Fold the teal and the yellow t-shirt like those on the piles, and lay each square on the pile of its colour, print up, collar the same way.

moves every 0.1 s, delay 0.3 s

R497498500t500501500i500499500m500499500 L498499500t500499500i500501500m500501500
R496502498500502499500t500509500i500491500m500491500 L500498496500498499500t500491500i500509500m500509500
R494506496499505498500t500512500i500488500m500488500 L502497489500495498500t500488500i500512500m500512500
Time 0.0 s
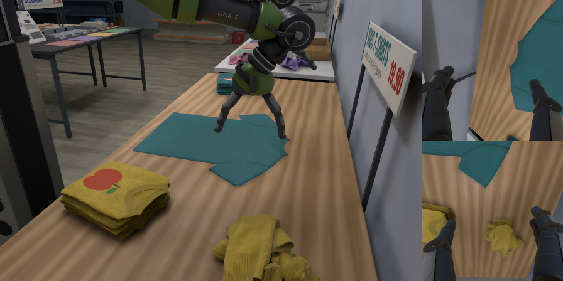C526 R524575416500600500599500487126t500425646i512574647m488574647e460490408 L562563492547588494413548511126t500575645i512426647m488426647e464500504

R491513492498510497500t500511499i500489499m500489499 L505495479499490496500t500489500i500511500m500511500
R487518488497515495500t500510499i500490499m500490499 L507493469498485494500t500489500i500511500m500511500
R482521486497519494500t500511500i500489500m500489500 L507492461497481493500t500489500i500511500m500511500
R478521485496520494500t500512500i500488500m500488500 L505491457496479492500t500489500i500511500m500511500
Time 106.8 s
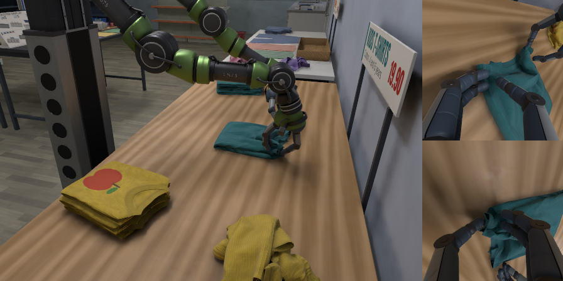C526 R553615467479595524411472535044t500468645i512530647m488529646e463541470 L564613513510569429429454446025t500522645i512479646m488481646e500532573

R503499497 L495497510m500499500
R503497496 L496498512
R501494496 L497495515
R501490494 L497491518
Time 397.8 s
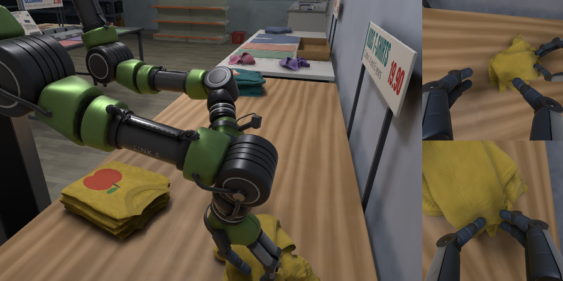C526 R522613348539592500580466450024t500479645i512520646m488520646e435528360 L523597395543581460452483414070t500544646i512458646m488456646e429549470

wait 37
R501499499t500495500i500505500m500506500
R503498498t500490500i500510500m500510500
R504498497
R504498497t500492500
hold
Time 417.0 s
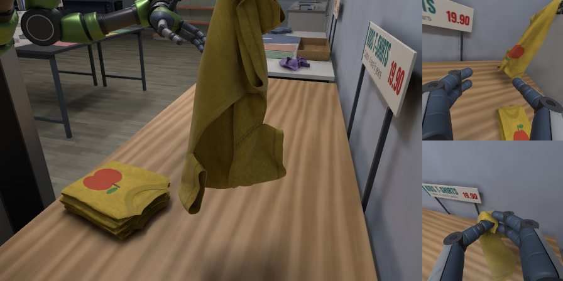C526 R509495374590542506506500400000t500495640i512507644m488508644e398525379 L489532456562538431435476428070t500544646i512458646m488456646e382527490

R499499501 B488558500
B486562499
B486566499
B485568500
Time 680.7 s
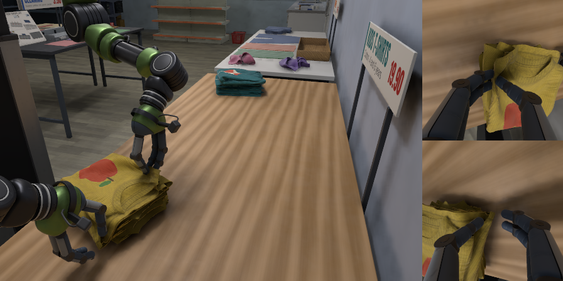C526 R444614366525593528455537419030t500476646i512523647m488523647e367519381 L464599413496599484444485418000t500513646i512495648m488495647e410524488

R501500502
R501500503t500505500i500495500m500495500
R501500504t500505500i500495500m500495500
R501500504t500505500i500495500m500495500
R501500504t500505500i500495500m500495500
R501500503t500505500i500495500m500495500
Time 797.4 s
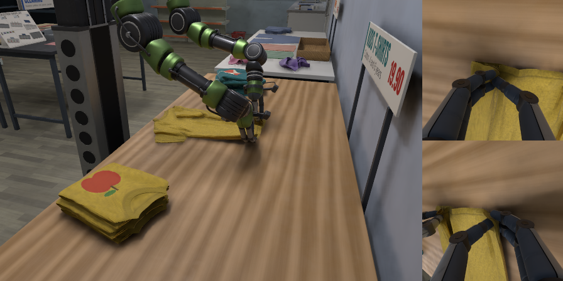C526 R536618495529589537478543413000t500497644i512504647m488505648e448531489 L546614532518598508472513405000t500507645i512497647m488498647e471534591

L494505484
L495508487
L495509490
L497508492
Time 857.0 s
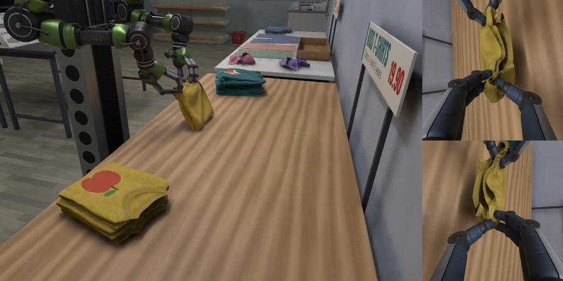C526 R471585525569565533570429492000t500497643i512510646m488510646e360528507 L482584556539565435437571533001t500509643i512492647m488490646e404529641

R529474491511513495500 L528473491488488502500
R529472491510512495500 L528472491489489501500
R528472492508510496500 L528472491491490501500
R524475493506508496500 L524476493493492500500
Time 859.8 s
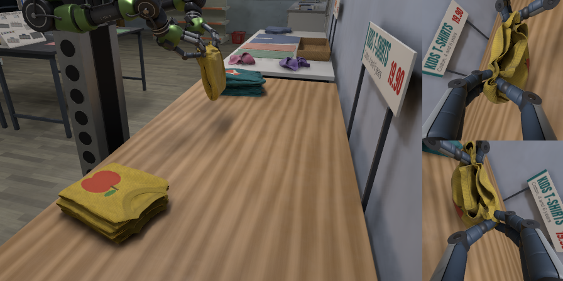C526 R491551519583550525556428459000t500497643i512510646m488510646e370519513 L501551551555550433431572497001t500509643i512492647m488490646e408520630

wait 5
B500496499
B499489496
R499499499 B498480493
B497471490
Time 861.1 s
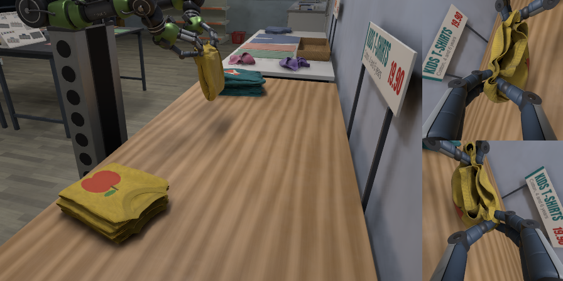C526 R487551510583550523555428458000t500497643i512510646m488510646e365518504 L498551541553550432431572498001t500509643i512492647m488490646e405519620

B492439479
B492436477
B492433477
B491431477
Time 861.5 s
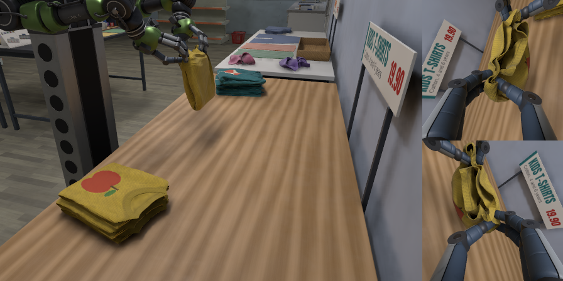C526 R475551485584550518553428455000t500497643i512510646m488510646e352518485 L487551515550550429431572502001t500509643i512492647m488490646e399519598

B491431476
B491432476
L499499501 B492434477
B492437479
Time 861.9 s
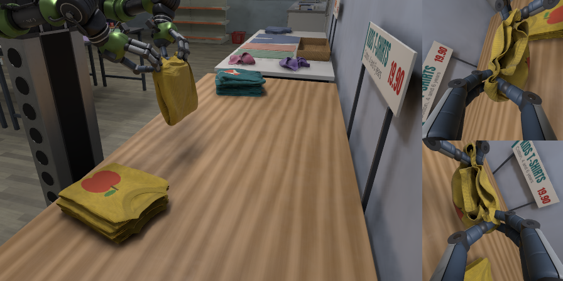C526 R458551455586550513550428452000t500497643i512510646m488510646e335518462 L472551484545550426431572507001t500509643i512492647m488490646e389519573

B493441480
B494447482
B495453483
B495460486
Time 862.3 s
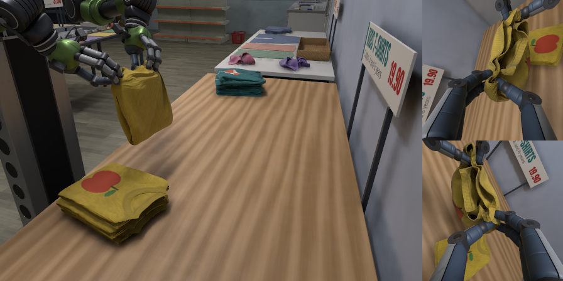C526 R439551426586550507546428449000t500497643i512510646m488510646e317518443 L455551455540550424432572511001t500509643i512492647m488490646e379519550

B496467489
B497476492
B499484494
hold
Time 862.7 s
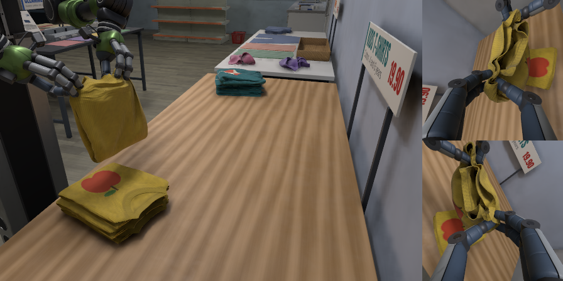C526 R425551407587550503544428447000t500497643i512510646m488510646e305518430 L442551435537550422432572514001t500509643i512492647m488490646e371519535

hold
hold
hold
hold
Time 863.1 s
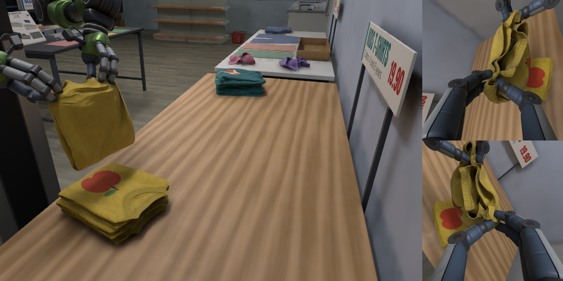C526 R420551402587550502543428446000t500497643i512510646m488510646e303518427 L438550429536550421432572515001t500509643i512492647m488490646e369519531

hold
hold
hold
hold
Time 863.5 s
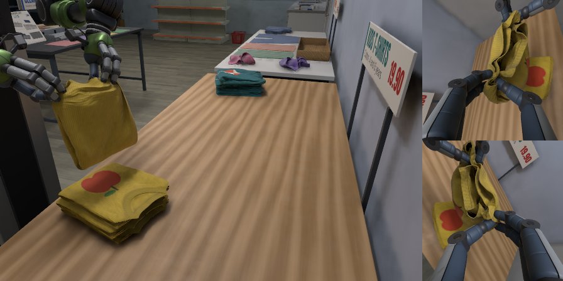C526 R421550403586550502543428446000t500497643i512510646m488510646e303518428 L439551430536550421432572515001t500509643i512492647m488490646e370519531

hold
hold
hold
hold
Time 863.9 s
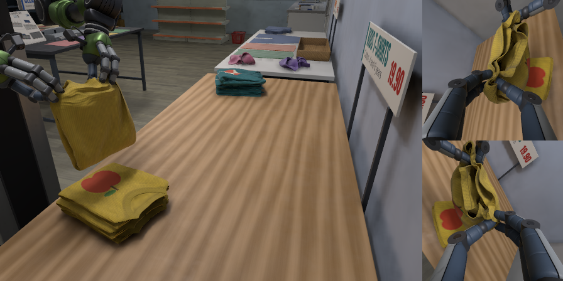C526 R421551402587550502543428446000t500497643i512510646m488510646e303518428 L439551430536550421432572515001t500509643i512492647m488490646e369519531

hold
R496501499 L495502499500499499500
R492504498501499500500 L491504499501498499500
R486508498 L485508500
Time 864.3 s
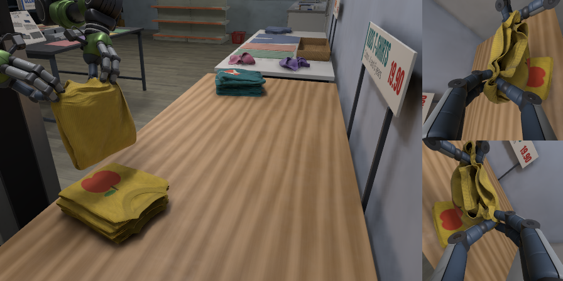C526 R421551402587550502543428446000t500497643i512510646m488510646e303518428 L439551430536550421432572515001t500509643i512492647m488490646e369519531

R482512499500499501500 L480511501
R479515501499500501500 L478515502500499499500
R479517502 L477517503501499499500
R479518504498501501500 L478518504501499500500
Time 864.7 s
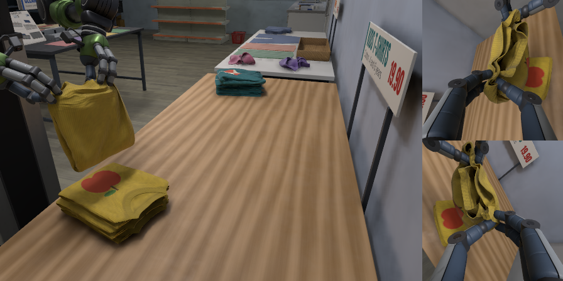C526 R418552402586550503544428446000t500497643i512510646m488510646e301517431 L436552430537550422433572515001t500509643i512492647m488490646e370517536

R480519505 L479519505
R482520507499500502500 L482520506502500501500
R484521507499500503500 L484521507503500501500
R488519506499500504500 L488519506503500501500
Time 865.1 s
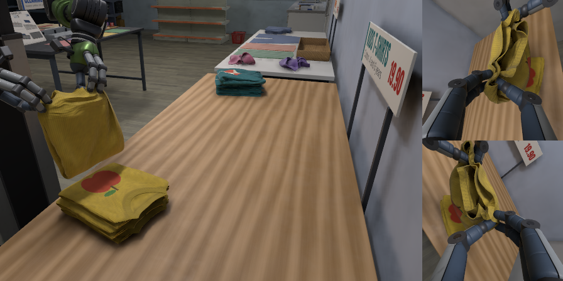C526 R412558402586551502544428447000t500497643i512510646m488510646e297513435 L429558430539551423433573515001t500509643i512492647m488490646e371515543

R492516504 L492516504503500501500
R496510502 L496510503
R499505500500501501500
L500501500
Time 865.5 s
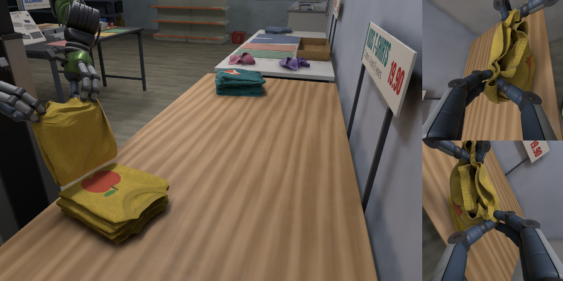C526 R407564404584554502547428448000t500497643i512510646m488510646e293511436 L424564432538553425432572516001t500509643i512492647m488490646e373513547

R500500500500500501500
R500500500
L500500500
hold
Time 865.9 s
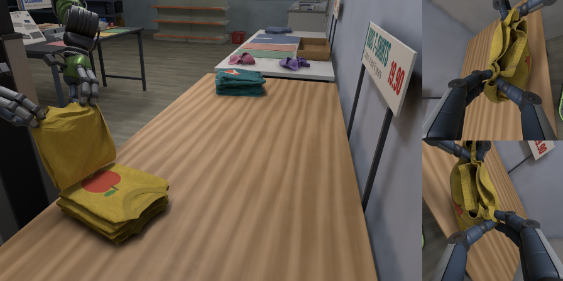C526 R406566405584555501547429448000t500497643i512510646m488510646e293511436 L423566433538555425432571517001t500509643i512492647m488490646e374513547

hold
R500505500 L500505500
R501509499 L501510499
R505515497501501500500 L505515497501499501500
R510518494502501501500 L510518495501499502500
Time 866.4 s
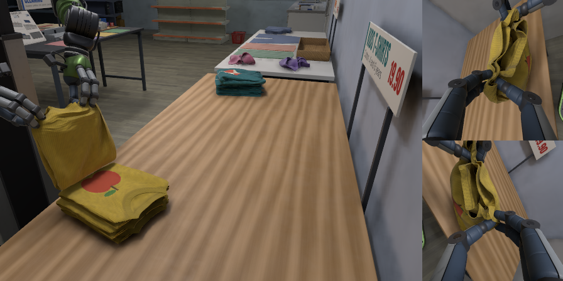C526 R406566405583555502548429448000t500497643i512510646m488510646e293511436 L423566433538555425432571517001t500509643i512492647m488490646e374514547

R515518491504502502500 L516518492500498504500
R519516489506502503500 L520516489499498506500
R522513487509503503500 L522513488499497509500
R524511487511504503500 L524511487498496511500
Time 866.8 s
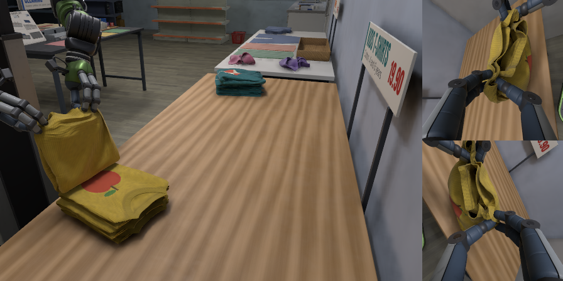C526 R408571404583555502548430447000t500497643i512510646m488510646e297514434 L425571432538556426431570517001t500509643i512492647m488490646e374515543

R524510487512505503500 L524511487498495513500
R524511487513506504500 L524511487497494514500
R522511487514506505500 L523511488498494515500
R522512488514505505500 L522511489498494515500
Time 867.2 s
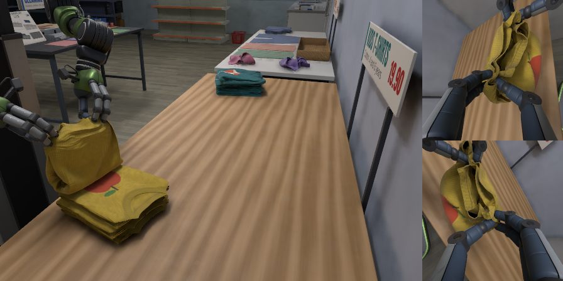C526 R415576400581558505548437439000t500497643i512510646m488510646e307519430 L432576428535558426424563514000t500509643i512492647m488490646e374519532

R520512489514505505500 L521512490498495515500
R520513489514505505500 L520513490498495515500
R519513490514506506500 L519513490499495515500
R518513490514506507500 L519513490500494515500
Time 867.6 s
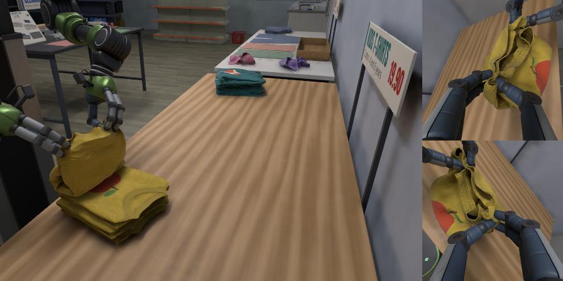C526 R422580396579561509547450427000t500497643i512510646m488510646e318523425 L439580424530561427413550507000t500509643i512493647m488490646e378523522

R517513490513506508500 L518513490501494515500
R517513490513506508500 L518513491501494515500
R517513491512506508500 L517513491502494515500
R516514491512506509500 L517513491503494515500
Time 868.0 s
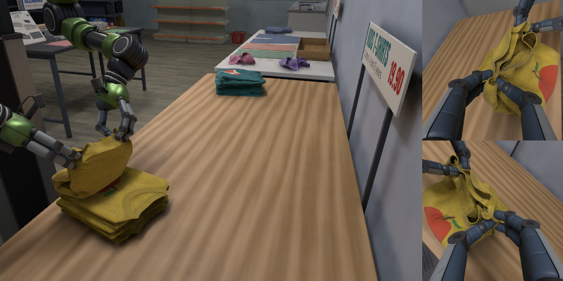C526 R429584393575565514545466417000t500497643i512510646m488510646e327525419 L446584421523565427406534501000t500509643i512493647m488490646e385525514

R515514491512505509500 L516513492503494515500
R514513492512505510500 L515513492503494514500
R514513492512505510500 L514513493504495514500
R514512493511506510500 L513512493504495514500
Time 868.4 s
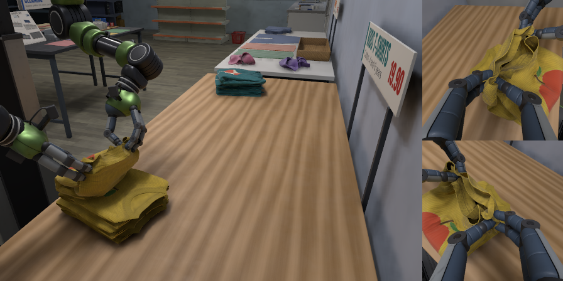C526 R435589389569570518541482411000t500497643i512510646m488510646e337526412 L452589418516570430402518495000t500508643i512493647m488490646e394526507

R513511493511505510500 L513512493504495515500
R512510493511505511500 L512511494504495515500
R511509493511504511500 L511510494504496515500
R510509494511503510500 L510508495504497515500
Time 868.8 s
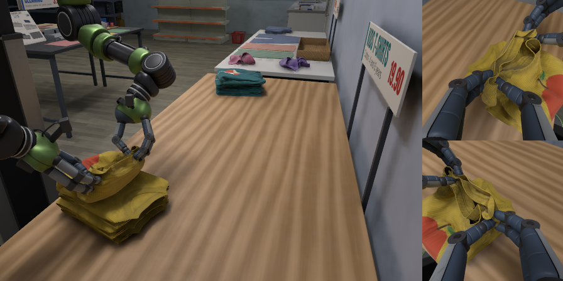C526 R439594387563574524537499407000t500497643i512510646m488509646e346526406 L456593415509574434401502489000t500508643i512493647m488490646e402526501

R508507496510502508500 L508507496503498513500
R505505497508502506500 L507505498502498510500
R503502498505501504500 L503503499501499506500
L501500500
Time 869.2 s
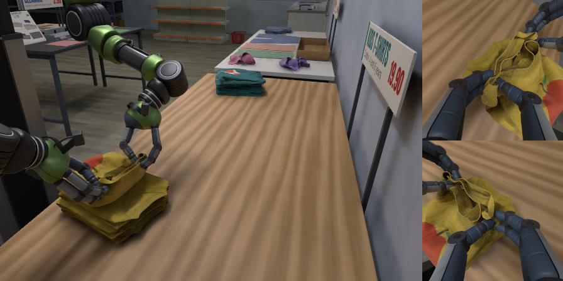C526 R443597385554578531532514407000t500497643i512510646m488509646e355524399 L460597413498578437402485484000t500508643i512494646m488490646e412524495

hold
R499499501
hold
hold
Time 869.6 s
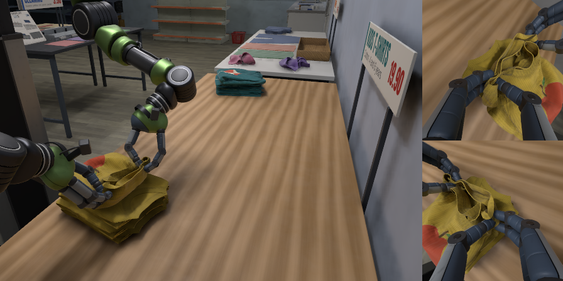C526 R444598384551578535531521407000t500497643i512509646m488509646e358523396 L461598413493578438404479483000t500508643i512494646m488490646e415524493

hold
hold
hold
hold
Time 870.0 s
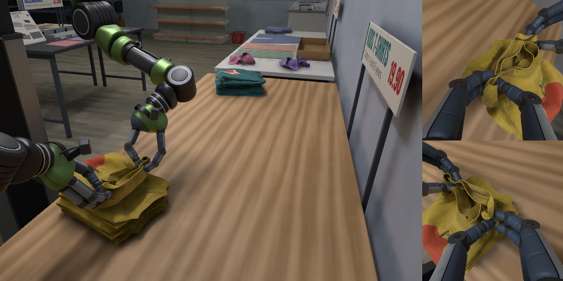C526 R444598384551578535531521407000t500497643i512509646m488509646e358523396 L461598413493578438404479483000t500508643i512494646m488490646e415524493

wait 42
R500500500502500501500 L501500500501500502500
R502501499503501502500 L502501499501499504500
R504502497506501504500 L505502498502499507500
R506503496507502506500 L507503497502499509500
R507504495508501507500 L508504496502499511500
